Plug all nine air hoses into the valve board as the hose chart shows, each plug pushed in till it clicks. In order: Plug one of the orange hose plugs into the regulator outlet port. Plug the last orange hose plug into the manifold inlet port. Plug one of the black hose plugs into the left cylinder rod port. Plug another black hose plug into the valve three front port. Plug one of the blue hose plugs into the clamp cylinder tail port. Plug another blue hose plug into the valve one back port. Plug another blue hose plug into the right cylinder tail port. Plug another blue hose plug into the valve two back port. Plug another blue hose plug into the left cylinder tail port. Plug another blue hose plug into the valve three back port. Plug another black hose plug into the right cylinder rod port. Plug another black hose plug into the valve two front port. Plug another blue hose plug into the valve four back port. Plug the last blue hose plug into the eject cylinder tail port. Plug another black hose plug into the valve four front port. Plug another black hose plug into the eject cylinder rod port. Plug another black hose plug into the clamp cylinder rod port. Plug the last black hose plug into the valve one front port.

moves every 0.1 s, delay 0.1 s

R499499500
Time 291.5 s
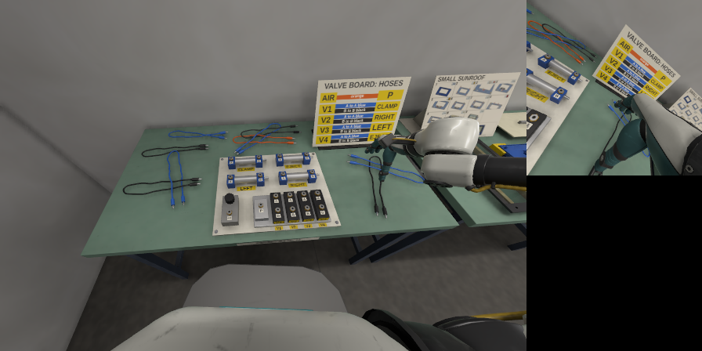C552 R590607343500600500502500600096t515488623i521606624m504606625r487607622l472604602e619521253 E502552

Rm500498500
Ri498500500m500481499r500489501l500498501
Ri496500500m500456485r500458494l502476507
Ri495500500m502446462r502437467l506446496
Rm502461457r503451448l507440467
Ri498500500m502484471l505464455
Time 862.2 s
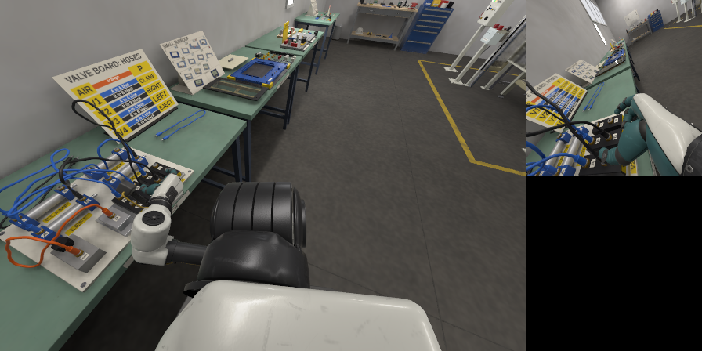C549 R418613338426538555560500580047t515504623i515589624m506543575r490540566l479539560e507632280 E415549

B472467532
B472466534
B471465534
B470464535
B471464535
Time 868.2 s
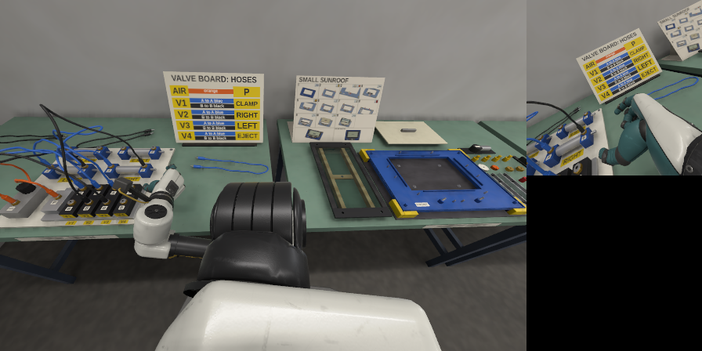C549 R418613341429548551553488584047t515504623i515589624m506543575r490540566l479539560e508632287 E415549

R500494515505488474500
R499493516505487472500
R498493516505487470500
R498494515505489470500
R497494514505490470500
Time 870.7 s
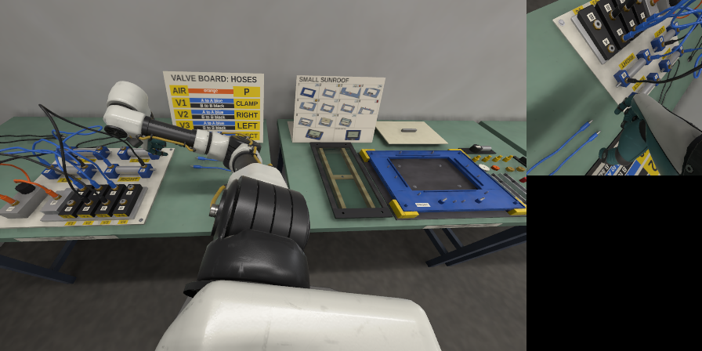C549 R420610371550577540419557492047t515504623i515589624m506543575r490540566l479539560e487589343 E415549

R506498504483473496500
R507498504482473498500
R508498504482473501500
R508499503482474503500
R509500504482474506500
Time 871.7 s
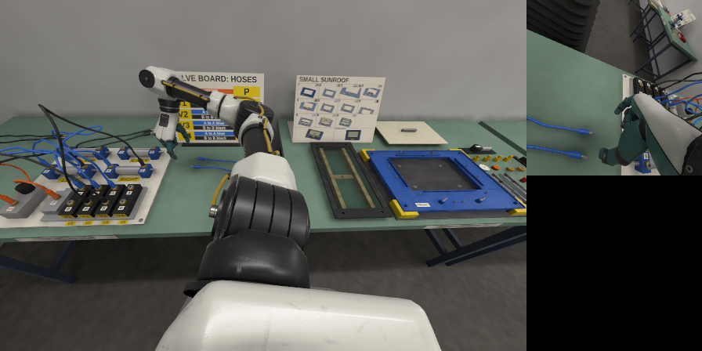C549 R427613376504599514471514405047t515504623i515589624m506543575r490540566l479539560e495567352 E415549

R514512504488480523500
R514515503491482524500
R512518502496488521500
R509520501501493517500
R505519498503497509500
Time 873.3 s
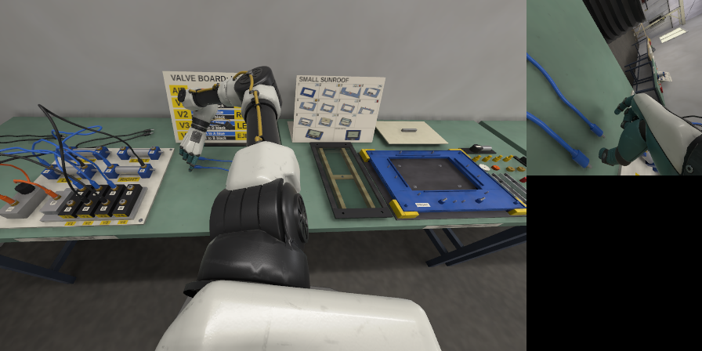C549 R434632375462592496501496400047t515504623i515589624m506543575r490540566l479539560e498548354 E415549

R509510488498499499500e492494499
R504512494502501501500e498501500
R503509496503501501500e500502500
R502504496502501501500e500501500
R502500495e498502500
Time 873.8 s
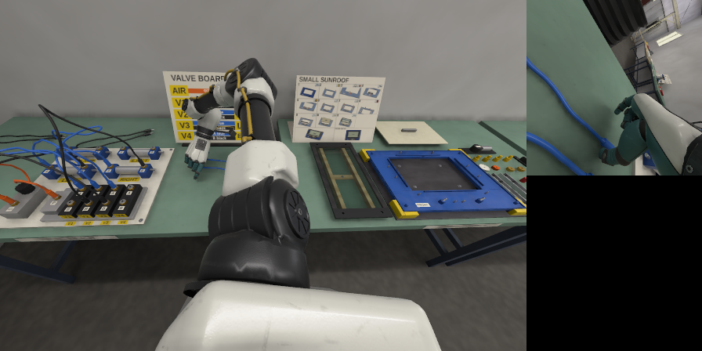C549 R437638371463593494501494400047t515504623i515589624m506543575r490540566l479539560e494545353 E415549

R502497494499500500500e499500500
R502496493499499499500e500501500
R502496493499499499500e501501500
R502496493
R502496492499500499500
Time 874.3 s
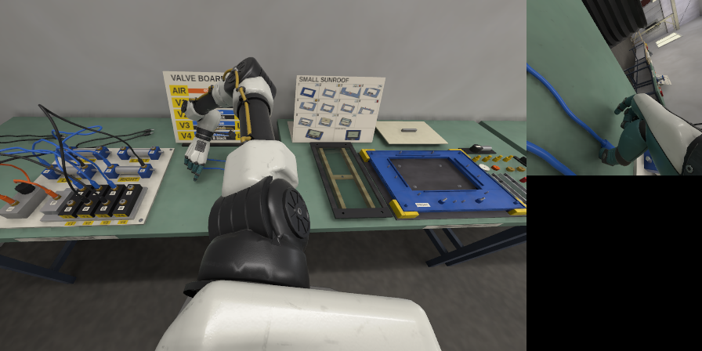C549 R437638369463593492502493400047t515504623i515589624m506543575r490540566l479539560e493545353 E415549

R502496492499499499500
R502496493
R502497495499500500500
hold
R503497498500500500500
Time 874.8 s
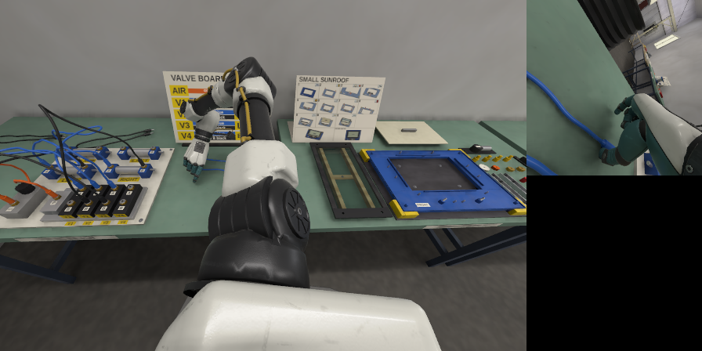C549 R437638367464593490502491400047t515504623i515589624m506543575r490540566l479539560e493545353 E415549

Rt498501500
R500496502502501502500t500505495i500492488
R496496509504502505500t502511487i501488483
R495495513505503506500t502510484i501490486e501502500
R496496512505503505500t501510488i501491494e500501500
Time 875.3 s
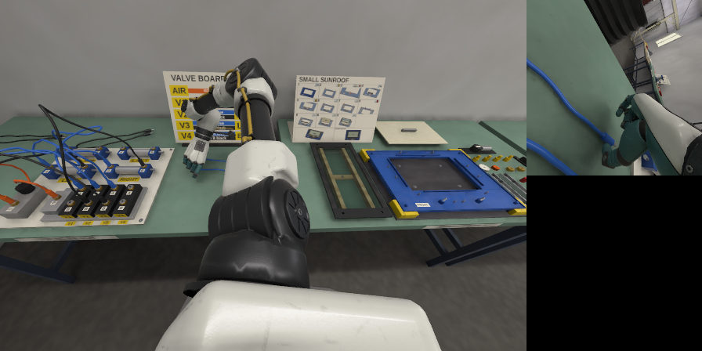C549 R436638371460591494501494400032t516513615i516578610m506543575r490540566l479539560e494545353 E415549

R497496508504502504500t501510495i501493499e500501500
Rt501506499
Ri500495501
hold
hold
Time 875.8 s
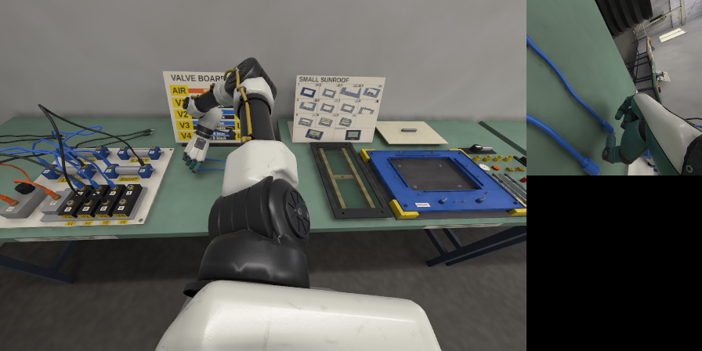C549 R434637375456590499499498400018t517523607i517568608m506543575r490540566l479539560e494545353 E415549

Rt500503499i500499499
hold
Rt500503500
Rt500502499i501496498m500500499r500500499l500500499
Rt500501500i500500501m500500499r500500499l500501500
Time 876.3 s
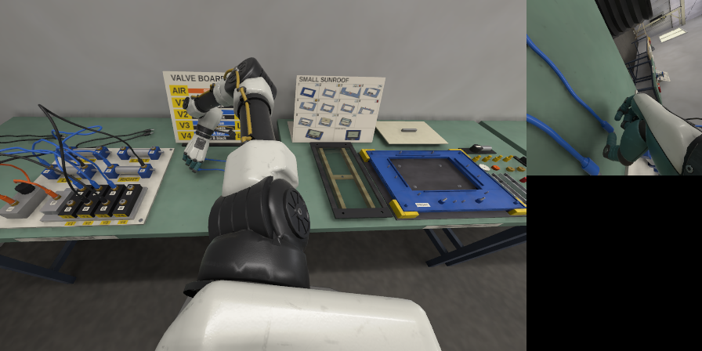C549 R434637375456590499499498400013t517526606i517566607m506543575r490540566l479539560e494545353 E415549

Ri500501501m500501500r501500500l501500500
Rm500500501r500500501l500500501
hold
R503499498501498502500e509508501
R504501497502496503500e516516502
R504505497e521524501
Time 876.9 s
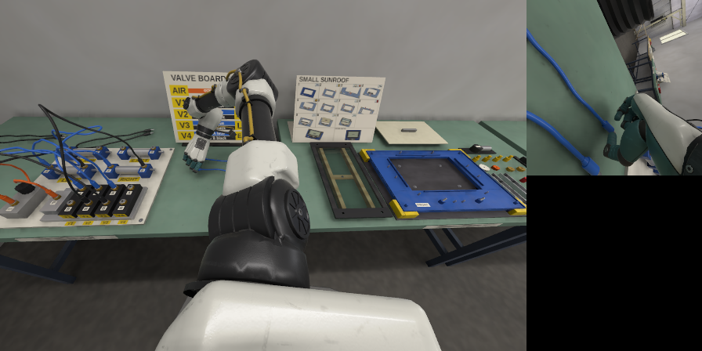C549 R434638375454589499501499400013t517527606i518567608m506543575r490540567l478539560e495546353 E415549

R502506497
R501506497
R501503497
hold
hold
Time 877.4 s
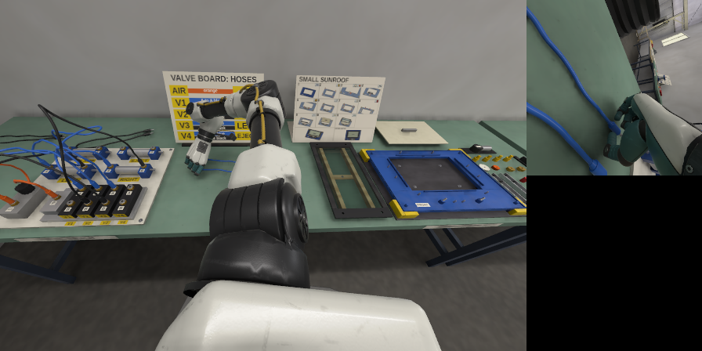C549 R434642374454589499502500400013t517527606i518567608m506543575r490540567l478539560e502556353 E415549

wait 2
R501498498
R501499498t500505501i500495500
R501501499
R500502499t500504500i500495500
Ri501495500
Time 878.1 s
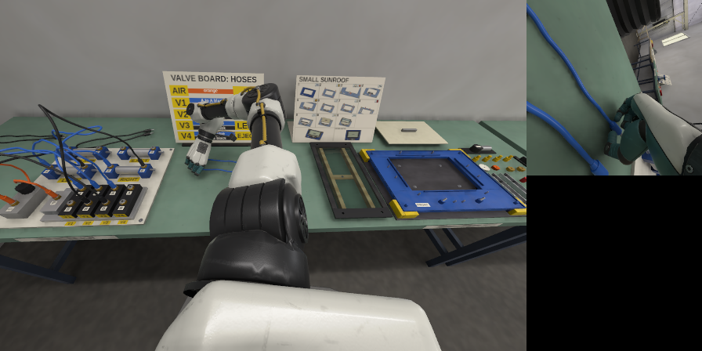C549 R434642375453589499502500400007t517531607i518563608m506543575r490540567l478539560e503558353 E415549

Rt500501499i500495500
Rt500502500i500495500
Rt501502498i501497498m500500499r500500499l501500499
Rt501511494i502490494m500500497r500500497l501500497
Rt503518489i504483488
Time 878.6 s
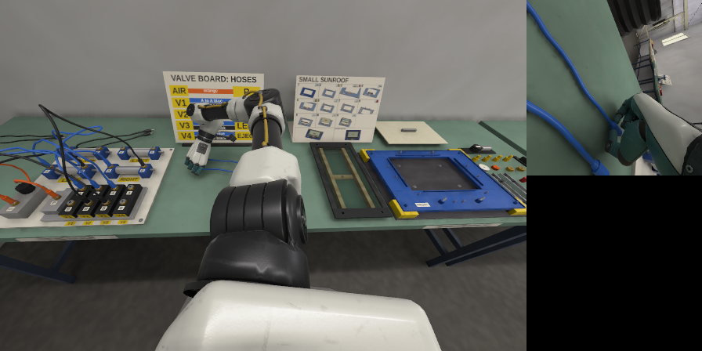C549 R434643375453589499502500400003t517533606i518558608m506543574r490540566l479539560e503560353 E415549

Rt502515492i503485491m500500497r500500497l501500497
Rt501510496i502490495m500500497r500500497l501500497
Rt500507497i501492496m500500497r500500497
R502495499t501508496i502491495m500500497r500500497l500500498
R501490502t501507496i502491495m500500497r500500497l500500498
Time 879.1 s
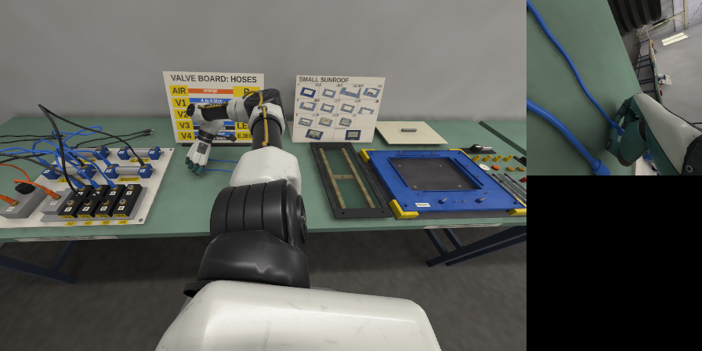C549 R434643375454589499502500400001t518534605i518558607m506543569r490540561l479539555e503560353 E415549

R500483503499499500500i502492495m500500497l500500498
R500478501497498499500m500500497r500501498l500501498
R499473498496497498500m500500497r500501498
R498470495496496498500
R497470494496497498500t500506497m500501498r500501499l500501499
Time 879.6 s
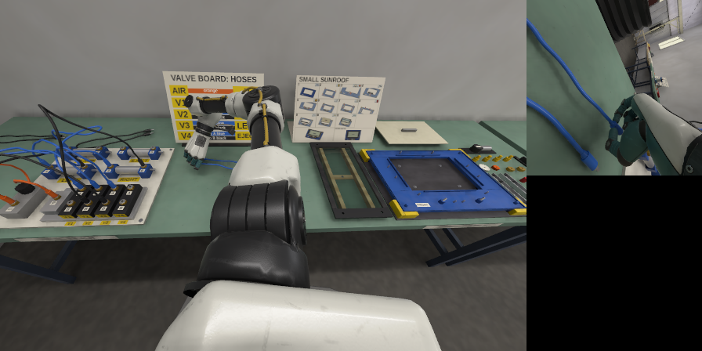C549 R433635376455589494505496400001t518535605i520558607m507543564r490540558l479540552e502558353 E415549

R496474492496498498500
R496479492
R496483493499499499500m500501500r499501499l500501499
R498488495499499499500
R500494495
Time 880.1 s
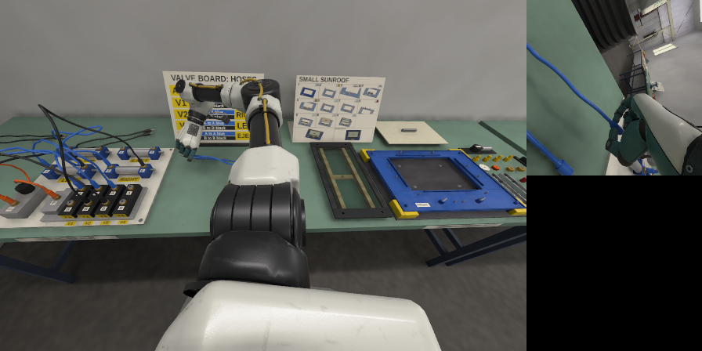C549 R431623374458590488508491401002t518535605i520558607m506545562r490541556l478541551e501554354 E415549

hold
hold
hold
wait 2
R502497497
hold
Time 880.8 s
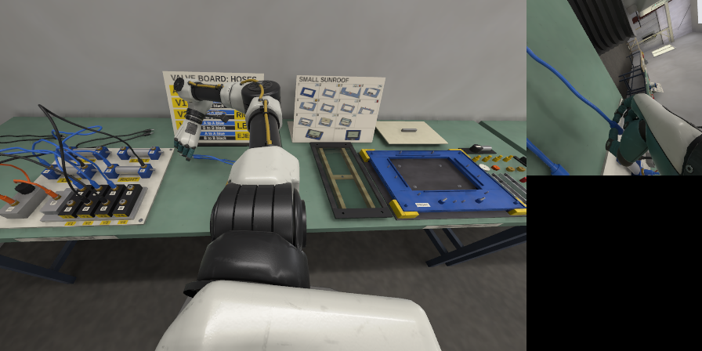C549 R430622373458590487509490401002t518535605i520558607m506545563r490542556l478542551e501555354 E415549

hold
R502498497
hold
B500501499
B504507492
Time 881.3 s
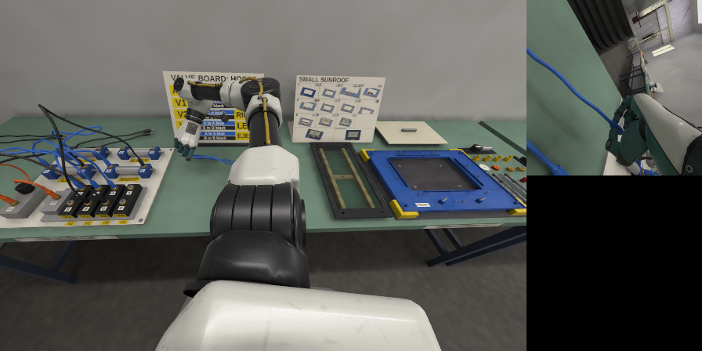C549 R431622373458590487509490401002t518535605i520558607m506545563r490542556l478542551e501554354 E415549

B511519480
B518532466
B524542456
Rt502506497r500501500 B528547450
R503498496 B529549447
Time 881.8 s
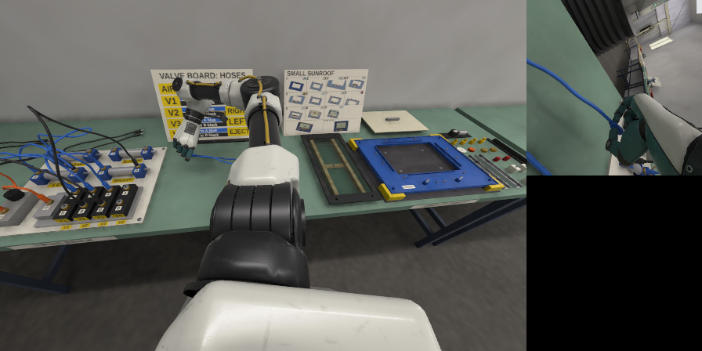C549 R430621372458590487509490401002t518535605i520558607m506545563r490542556l478542551e500552352 E415549

B527546450
B523540457
R501500501 B517529468
B510517481
hold
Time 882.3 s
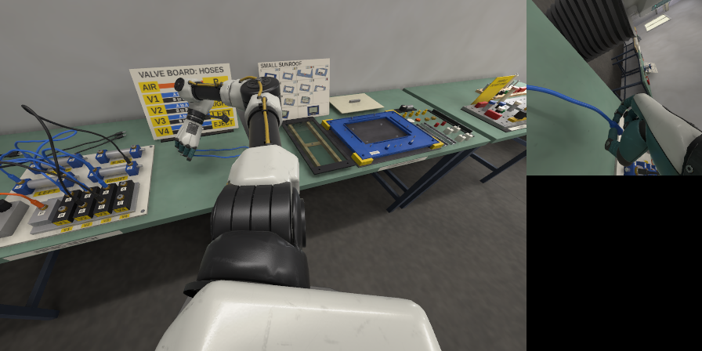C549 R431621374458590487509490401002t519535605i520558607m506545563r490543556l478542550e501554356 E415549

hold
hold
hold
hold
hold
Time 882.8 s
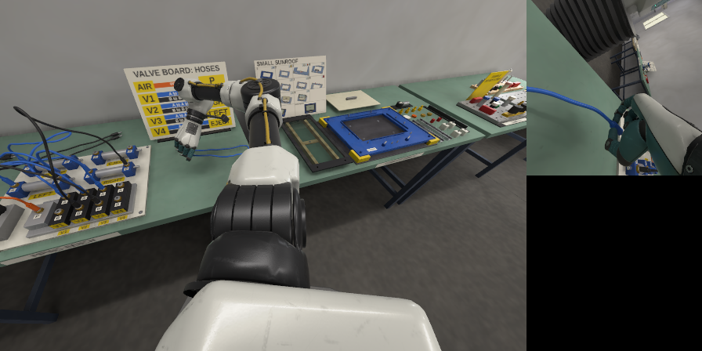C549 R430622373458590487509489401002t519535605i520558607m506545563r490543556l478542550e500554353 E415549

hold
hold
R502498498
hold
hold
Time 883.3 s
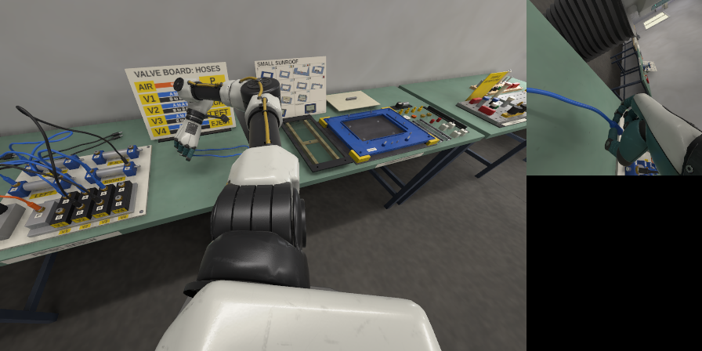C549 R430622373458590487509490401002t519535605i520558607m506545563r490543556l478542550e501553354 E415549

R503497490498501497500
R504497483495501493500
R504496476493502489500
R504496471491503487500
R502494465489505484500
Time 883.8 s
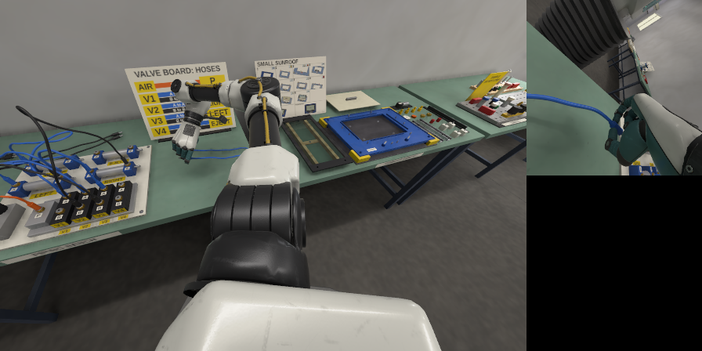C549 R431621367466592482506483402002t519535605i520558607m506545563r490543556l478542550e500553354 E415549

R497491460488508482500
R488488459488512482500
R480485460488516484500
R475484465488518485500t501507497i501490494
R474485472489520486500
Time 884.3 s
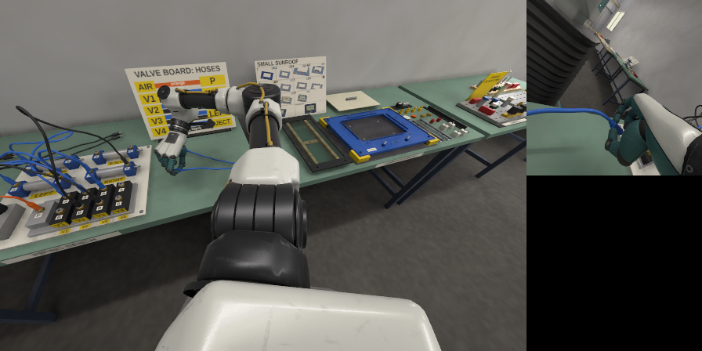C549 R428617347491593465480464409002t519535605i520558607m506545563r490543556l478542550e501557353 E415549

R475488478489520486500t501510496i501488493
R478492485490520486500t501512494i501486491
R479495490490520485500i501487492
R480497494491520485500i501487491
R480497497490521486500i503487492
